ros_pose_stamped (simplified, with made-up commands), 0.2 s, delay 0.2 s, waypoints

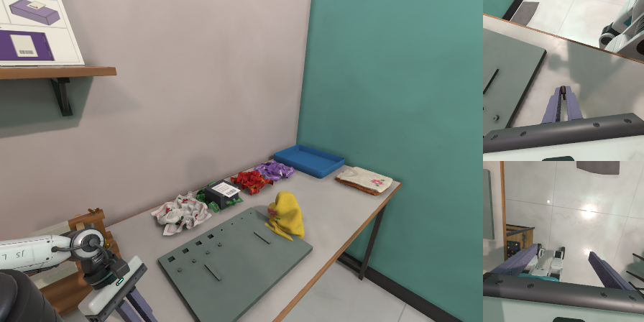R 416 -145 416, 0 0 -100, 0 -100 0, 128. L 180 447 38, 24 -41 -88, -86 -51 0, 13. Base. Head 49 24. Camera 131 69 615, 60 69 -41, 75 -66 0
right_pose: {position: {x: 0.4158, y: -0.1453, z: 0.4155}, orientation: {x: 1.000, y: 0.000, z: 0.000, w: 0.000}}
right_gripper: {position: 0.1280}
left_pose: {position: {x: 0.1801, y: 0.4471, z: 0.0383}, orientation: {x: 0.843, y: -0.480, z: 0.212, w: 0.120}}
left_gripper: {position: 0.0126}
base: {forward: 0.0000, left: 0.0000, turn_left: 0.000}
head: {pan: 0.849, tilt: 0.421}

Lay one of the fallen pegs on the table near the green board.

right_pose: {position: {x: 0.4159, y: -0.1463, z: 0.4158}, orientation: {x: 1.000, y: 0.000, z: 0.000, w: 0.000}}
left_pose: {position: {x: 0.1797, y: 0.4470, z: 0.0192}, orientation: {x: 0.843, y: -0.481, z: 0.210, w: 0.119}}
left_gripper: {position: 0.0001}
base: {forward: -0.0004, left: 0.0000, turn_left: 0.000}
